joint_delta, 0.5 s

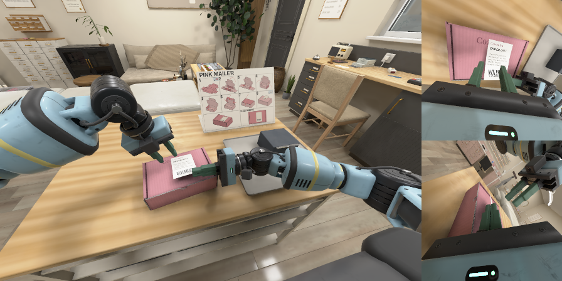R joints 86 49 -75 107 -21 30 14, 481 -41 99, 7 100 -5, 35 2 94, 0. L joints 114 25 -71 99 -95 89 -102, 529 37 145, 13 -28 -95, 8 -95 29, 34. Torso joints 366. Base. Head -14 41. Camera 211 -20 456, 74 -18 -65, -24 -97 0

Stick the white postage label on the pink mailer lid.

R501501489500503498517501 L536341385367413569536500 B500500500 E501500
